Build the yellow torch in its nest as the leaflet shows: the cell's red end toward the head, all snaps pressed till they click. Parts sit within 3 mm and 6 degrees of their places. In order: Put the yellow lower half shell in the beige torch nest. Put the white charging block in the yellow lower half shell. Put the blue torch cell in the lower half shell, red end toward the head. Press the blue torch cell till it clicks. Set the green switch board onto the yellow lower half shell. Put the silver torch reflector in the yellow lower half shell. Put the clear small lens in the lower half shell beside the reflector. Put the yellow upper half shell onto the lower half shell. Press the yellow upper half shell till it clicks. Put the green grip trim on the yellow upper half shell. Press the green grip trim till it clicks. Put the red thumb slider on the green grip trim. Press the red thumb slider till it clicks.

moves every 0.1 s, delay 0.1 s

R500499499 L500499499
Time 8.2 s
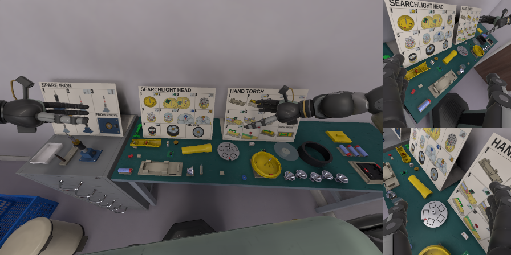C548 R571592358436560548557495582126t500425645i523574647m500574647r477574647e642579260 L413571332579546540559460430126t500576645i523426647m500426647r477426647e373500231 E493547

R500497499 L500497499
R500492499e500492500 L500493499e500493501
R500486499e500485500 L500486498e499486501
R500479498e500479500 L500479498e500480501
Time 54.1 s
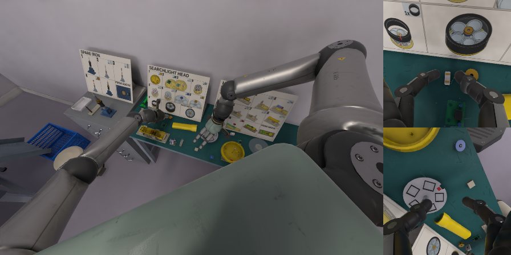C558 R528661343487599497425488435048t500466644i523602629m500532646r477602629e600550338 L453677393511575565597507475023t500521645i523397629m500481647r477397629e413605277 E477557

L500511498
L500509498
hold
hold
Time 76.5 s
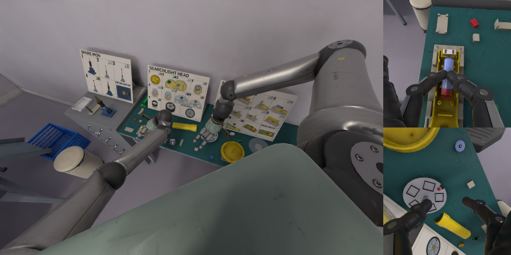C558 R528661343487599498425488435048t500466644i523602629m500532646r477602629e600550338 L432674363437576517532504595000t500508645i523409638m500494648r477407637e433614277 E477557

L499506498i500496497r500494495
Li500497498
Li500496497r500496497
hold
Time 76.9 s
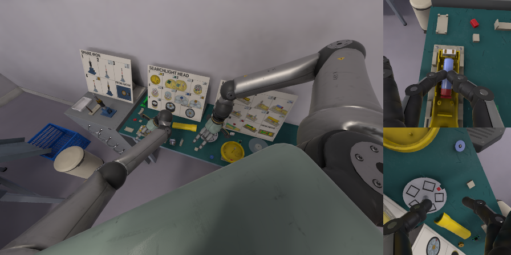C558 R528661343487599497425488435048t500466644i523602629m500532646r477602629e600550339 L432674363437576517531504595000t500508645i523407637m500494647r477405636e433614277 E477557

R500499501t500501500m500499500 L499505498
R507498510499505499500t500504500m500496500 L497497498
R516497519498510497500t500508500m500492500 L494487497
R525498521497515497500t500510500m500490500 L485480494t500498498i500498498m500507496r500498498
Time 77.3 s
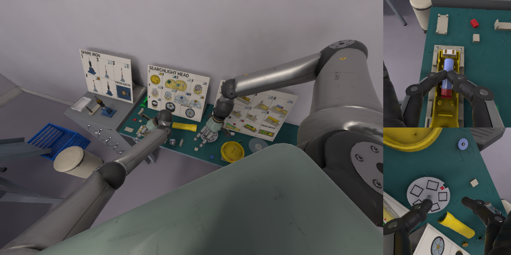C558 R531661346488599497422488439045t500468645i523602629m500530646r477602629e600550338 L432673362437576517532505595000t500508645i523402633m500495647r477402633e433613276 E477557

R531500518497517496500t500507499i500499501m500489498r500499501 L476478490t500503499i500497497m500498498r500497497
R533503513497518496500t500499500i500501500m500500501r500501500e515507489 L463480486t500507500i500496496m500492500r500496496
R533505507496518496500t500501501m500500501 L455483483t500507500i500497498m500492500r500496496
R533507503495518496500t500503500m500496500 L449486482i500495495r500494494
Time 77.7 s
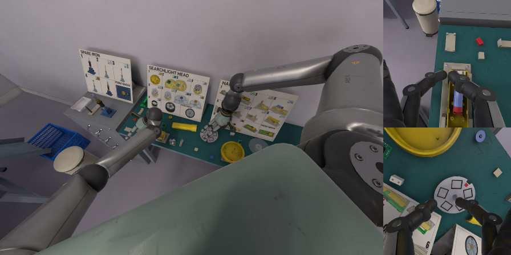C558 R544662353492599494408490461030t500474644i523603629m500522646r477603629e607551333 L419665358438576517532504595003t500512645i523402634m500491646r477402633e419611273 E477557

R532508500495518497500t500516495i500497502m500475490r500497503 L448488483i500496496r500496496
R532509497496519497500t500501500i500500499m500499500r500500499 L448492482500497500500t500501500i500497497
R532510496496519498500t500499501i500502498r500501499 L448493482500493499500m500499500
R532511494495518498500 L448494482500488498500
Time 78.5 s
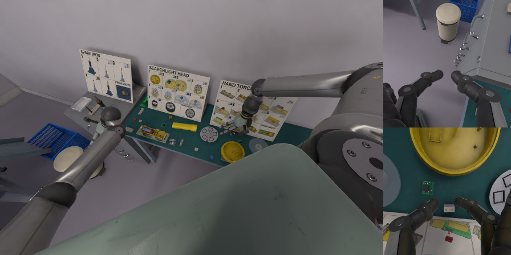C558 R573672350492598482402495517025t500478645i523599632m500520647r477603629e619555322 L375659344439579502506502600012t500516645i523398629m500486646r477403634e399611259 E477557

R524515494497512500500i500503497 L452500483502481497500
R514510496498507500500 L451500484502482497500r500496496
L453502485502484497500
L459504486502487498500
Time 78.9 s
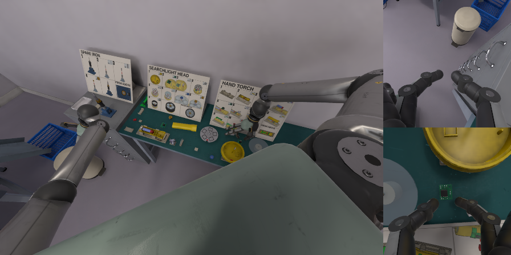C558 R582677348489597480405495531025t500478645i523602629m500520647r477603629e622557318 L354659337446583488479500598012t500516645i523398629m500486646r477403634e399610261 E477557

L469505488501491499500
L483502493501495500500r500496497
hold
hold
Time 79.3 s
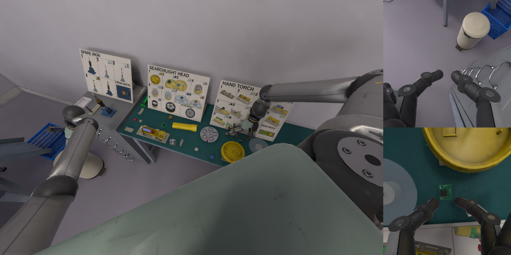C558 R582677348489597480405496531025t500478645i523603629m500520647r477603629e622557318 L343661333449584483467499594012t500516645i523398629m500486646r477402633e401609263 E477557

R500499499 Lr500496496
hold
Lr500496497
L499500498r500498498
R498499498 Lr500496497
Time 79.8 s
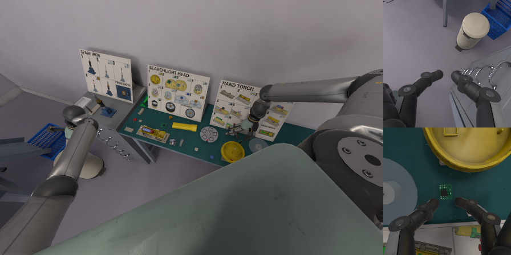C558 R582677348489597480405496531025t500478645i523603629m500520647r477603629e622557318 L343661333449584483467499594012t500516645i523398629m500486646r477400632e400609263 E477557

L499499499r500498498
Lr500499499
hold
Lr500498498
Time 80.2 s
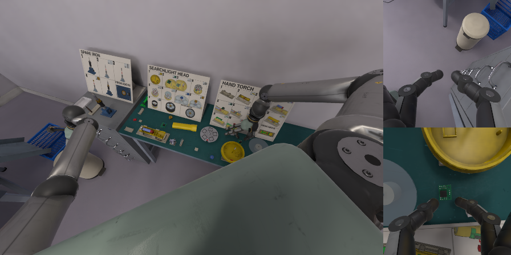C558 R581677348489597480405496531025t500478645i523603629m500520647r477603629e622557318 L343661333449584483467499594012t500516645i523398629m500486646r477399630e400609264 E477557

hold
R500501497500501500500
R501503496
R501503495500502499500
R501503495
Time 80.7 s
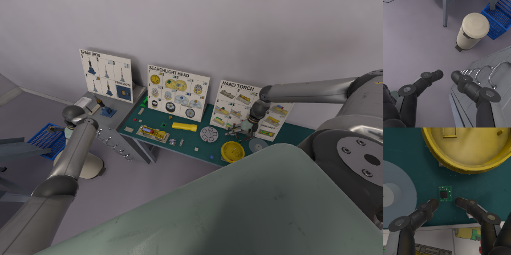C558 R582678347489597480405496532025t500478645i523603629m500520647r477603629e622557318 L343661333449584483467499595012t500516645i523398629m500486646r477399631e400609264 E477557

R500504496501501500500
R500504496
R500504496
R500504497
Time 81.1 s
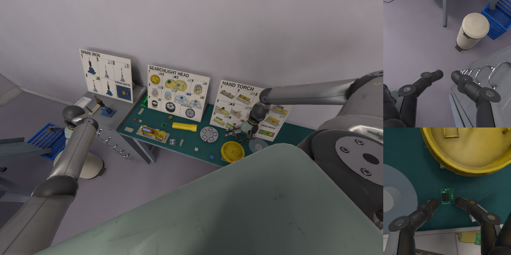C558 R582680346489597481406496534025t500478645i523603629m500520647r477603629e622558317 L343661333449584483467499595012t500516645i523398629m500486646r477399631e400609264 E477557

R499505498
R499505499
R500504499
R500504499
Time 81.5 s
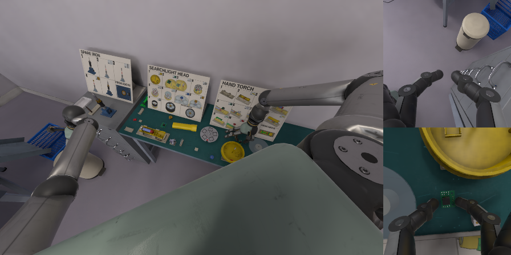C558 R582682346489597481406496534025t500478645i523603629m500520647r477603629e622558318 L343661333449584483467499595012t500516645i523398629m500486646r477399631e400609264 E477557

R499504498
R499504498
R499499499
hold
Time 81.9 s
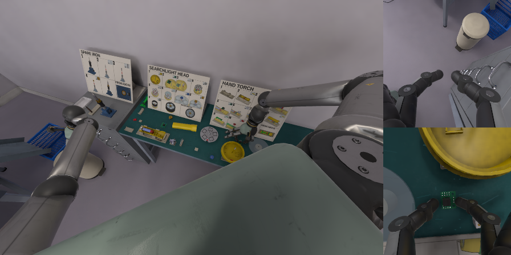C558 R582684346489598481406496534025t500478644i523603629m500520647r477603629e621559319 L343661334449584483467499595012t500516645i523398629m500486646r477399631e400609264 E477557

hold
hold
hold
hold
R500500498
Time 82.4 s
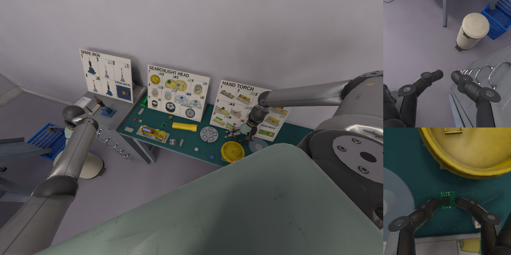C558 R582684346489597481406496534025t500478645i523603629m500520647r477603629e621559319 L343661333449584483467499595012t500516645i523398629m500486646r477399631e400609264 E477557

R500501498t500501500m500498500
Rt500505500m500495500
Rt500508500
Rt500504500m500495500
Rt500504500m500495500
Rt500504500
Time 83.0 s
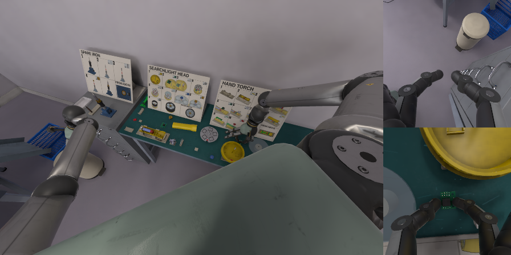C558 R582684346489598481406496534016t500482645i523603629m500516647r477603629e621559319 L343661334449584483467499595012t500516645i523398629m500486646r477399631e400609264 E477557

Rm500500499
Rt500502499i500499501m500496498
Rt500504498i500496504m500491496r500496503
Rt500505498i500494505m500489497r500494505
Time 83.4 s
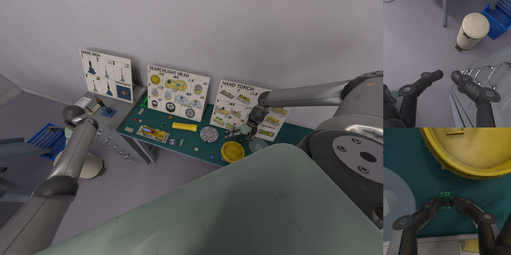C558 R582684346489598481406496534014t500483645i523603629m500514646r477603629e621559319 L343661334449584483467499594012t500516645i523398629m500486646r477399631e400609264 E477557

Ri500494505m500492497r500494505
Ri500494505m500494498r500494505
Rt500505499i500494505m500494498r500494505
R499498500i500493505r500493505
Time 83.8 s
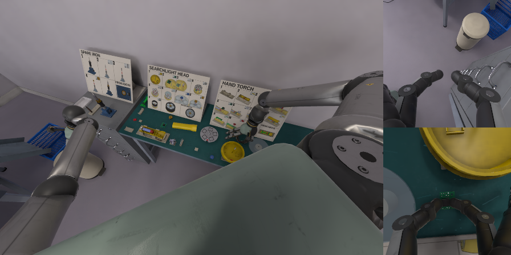C558 R582684345489597481406496534009t500484644i523596635m500510645r477596635e621559319 L343661334449584483467499595012t500516645i523398629m500486646r477399631e400609264 E477557

R499495501r500493504
R500491501m500494498r500496503
R501488501t500503499i500498501m500497499r500497502
R501491500t500502499i500499500r500499500
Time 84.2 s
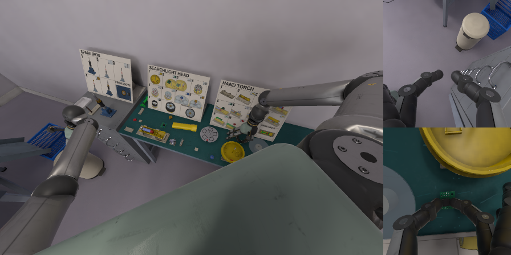C558 R582682346489597481406496534009t500484645i523589640m500511646r477589640e622558318 L343661333449584483467499595012t500516645i523398629m500486646r477399631e400609263 E477557

Ri500501499r500503497
Ri500501499r500503498
hold
R499498499
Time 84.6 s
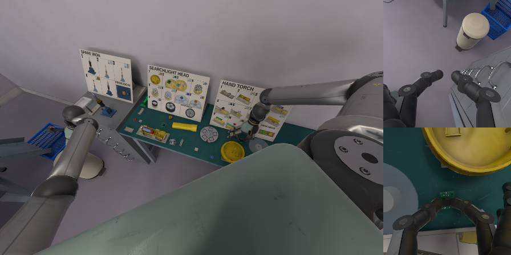C558 R582680346489597481406496534010t500484644i523589639m500511646r477590639e622558317 L343661333449584483467499595012t500516645i523398629m500486646r477399631e400609264 E477557

R495491498i500501499
R491483498
R493476499
R498473499i500501499r500501499
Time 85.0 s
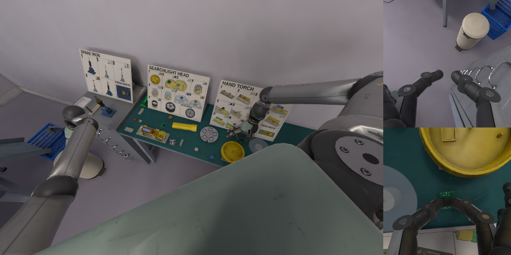C558 R580677346489597481406496534010t500484644i523589639m500511646r477590639e623557316 L343661333449584483467499595012t500516645i523398629m500486646r477399631e400609263 E477557

R500472499
R498473499499500500500
R489479499495500501500
R479486500490500503500
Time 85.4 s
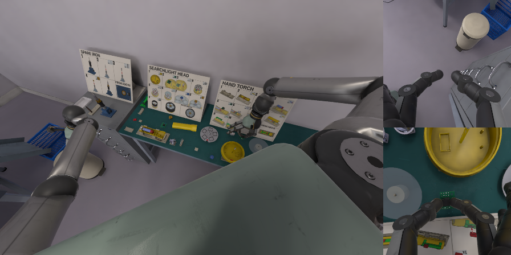C558 R579665346488597481406496534010t500484644i523590638m500511646r477591638e626555313 L343661333449584483467499594012t500516645i523398629m500486646r477399631e400609264 E477557

R467490501487499504500t500503499i500499501m500495498r500498501
R458491501486499504500m500496499r500499501e467500538
R452492501486500504500i500500501e462501539
R449493502487500505500
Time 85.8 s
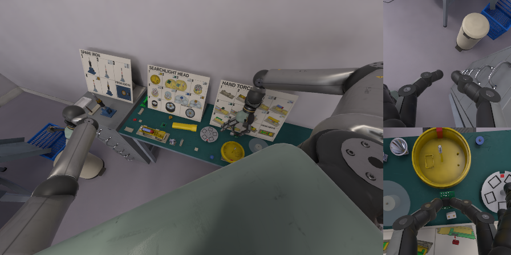C558 R566661346483592464406496534010t500484644i523590638m500511646r477590639e617555324 L343661333449584483467499595012t500516645i523398629m500486646r477399631e400609264 E477557

R447496501488499505500
R448497502490499504500
R447499503491500503500i500501499r500501499
R448500503493500502500
